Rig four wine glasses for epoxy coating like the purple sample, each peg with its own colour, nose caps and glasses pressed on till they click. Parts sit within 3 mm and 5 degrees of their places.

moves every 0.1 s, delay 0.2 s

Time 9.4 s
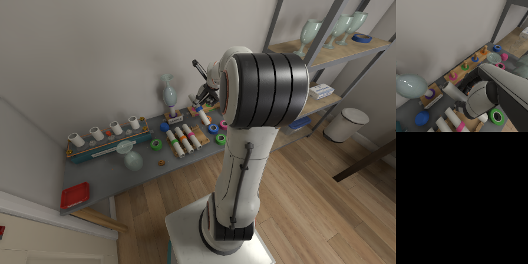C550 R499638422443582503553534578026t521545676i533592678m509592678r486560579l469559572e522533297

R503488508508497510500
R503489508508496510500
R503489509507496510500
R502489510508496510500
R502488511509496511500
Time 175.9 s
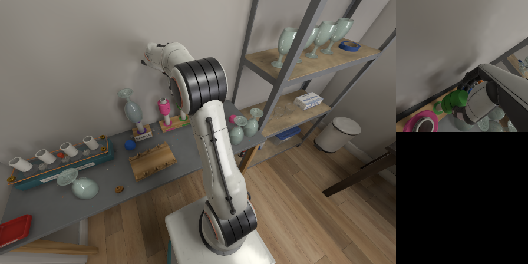C550 R475633439505600497558500582050t521529676i534598678m508601678r486561579l469559572e501545320

R501513498
Rt505547485m500478492
hold
R501508498
R500503497
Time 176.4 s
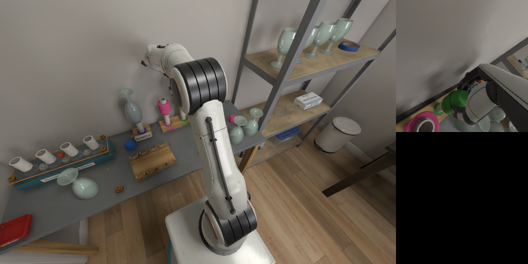C550 R475634440504600498557499582049t521529676i534598678m508601677r486561579l469559572e500545321

R500498498
R500493498
R500488498
R501486498
R501491499
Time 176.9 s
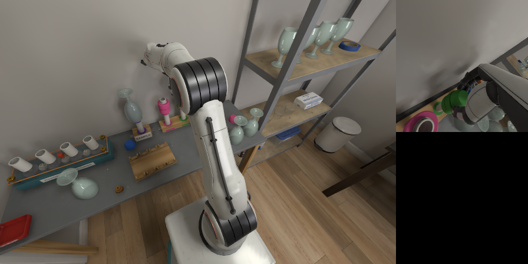C550 R475632439505600497558499582050t522529677i534598678m508601677r486561579l469559572e501545320

hold
hold
hold
R500503499
R500506499t502537490i498482495m500483495
R501507498t500513498i499494499m500494499
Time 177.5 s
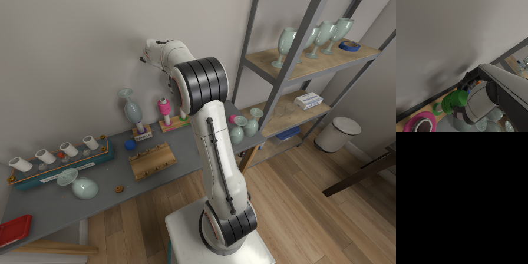C550 R475629439505600497558499582050t522529677i534598678m508601677r486561579l469559572e501545319

R501506498t500499500i500501500m500501500
R500503499t500499500i500501500
Rt500499500i500502500m500502500
Rt500499500i500502500m500502500
Rt500496500i500507500m500505500r500499502l500499502
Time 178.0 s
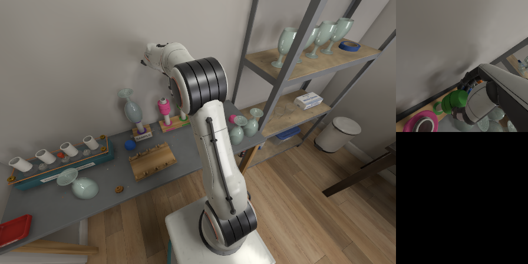C550 R475633439505600497558500582054t522526677i534600678m508603678r486561579l469559572e501545320

Rt500491500i500512500m500512500r500496504l500500504
R501498499t500494500m500509500r500497508l500498504
R501494499t500498500r500499506l501497508
R501487499m500499500r500500504l501498505
R501477499r500500503l500500504
